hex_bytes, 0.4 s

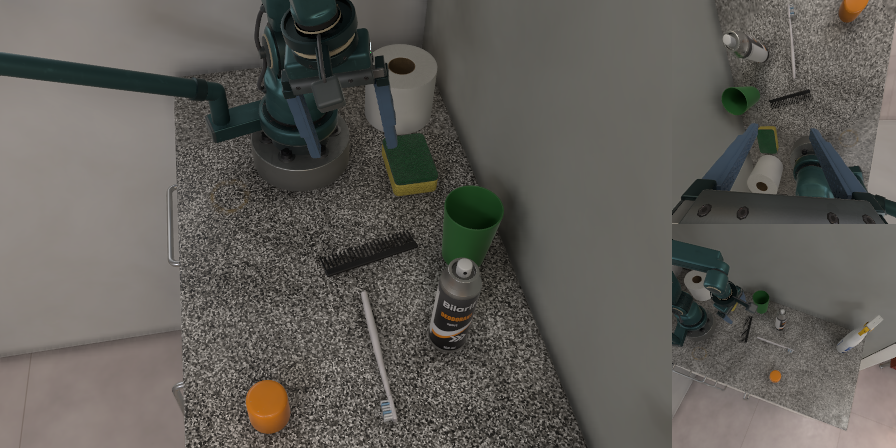R 14 519 532, 20 98 7, -98 19 2, 75. Camera 735, -1 78 62, 100 1 0

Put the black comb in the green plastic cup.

8918EC9668F0639B03266
